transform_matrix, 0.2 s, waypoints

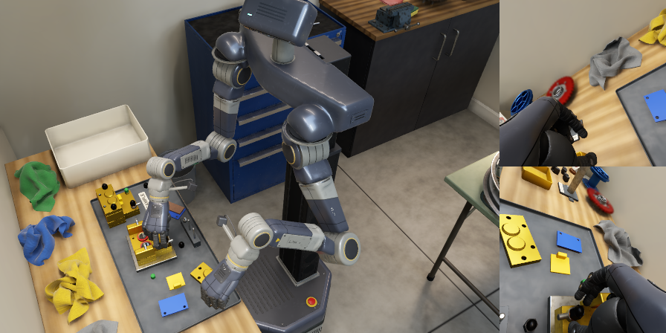R 460 25 80, 1 0 -100, 59 81 0, 29, tips 15 25 124, 23 69 126, 6 68 125, -10 41 65, -22 40 59. L 425 354 195, 0 0 -100, -98 -17 0, 12, tips 15 -28 124, 15 -66 126, 6 -43 74, -10 -40 66, -22 -39 60. Base. Camera 638 915 1272, -34 -62 -71, -88 48 0
right matrix: -0.807 0.590 0.006 0.460 0.590 0.807 -0.001 0.025 -0.005 0.002 -1.000 0.080; gripper: 0.029; thumb: 0.015 0.025 0.124; index: 0.023 0.069 0.126; middle: 0.006 0.068 0.125; ring: -0.010 0.041 0.065; little: -0.022 0.040 0.059
left matrix: 0.175 -0.985 0.001 0.425 -0.985 -0.175 0.004 0.354 -0.003 -0.002 -1.000 0.195; gripper: 0.012; thumb: 0.015 -0.028 0.124; index: 0.015 -0.066 0.126; middle: 0.006 -0.043 0.074; ring: -0.010 -0.040 0.066; little: -0.022 -0.039 0.060
base: 0.000 0.000 0.000

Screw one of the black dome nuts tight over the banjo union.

right matrix: -0.806 0.592 0.004 0.460 0.592 0.806 -0.002 0.025 -0.005 0.001 -1.000 0.080; thumb: 0.015 0.024 0.124; index: 0.023 0.068 0.126; middle: 0.006 0.069 0.125; ring: -0.010 0.040 0.066; little: -0.021 0.039 0.060
left matrix: 0.175 -0.985 0.001 0.425 -0.985 -0.175 0.004 0.354 -0.004 -0.002 -1.000 0.196; gripper: 0.011; thumb: 0.015 -0.027 0.124; index: 0.015 -0.065 0.126; ring: -0.010 -0.040 0.067; little: -0.021 -0.040 0.060
